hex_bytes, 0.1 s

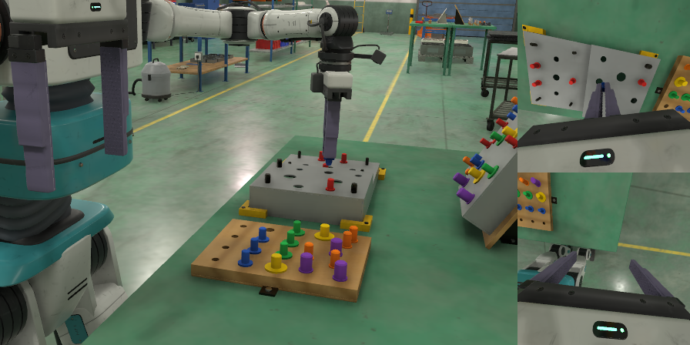R -176 168 586, 0 100 0, -27 0 -96, 128. L 154 306 1179, 0 100 0, 6 0 -100, 7. Base. Camera 413, 1 29 96, 100 -3 0

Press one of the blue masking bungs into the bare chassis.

8008008008008008000008AB7058207EF80478CFFF800800800
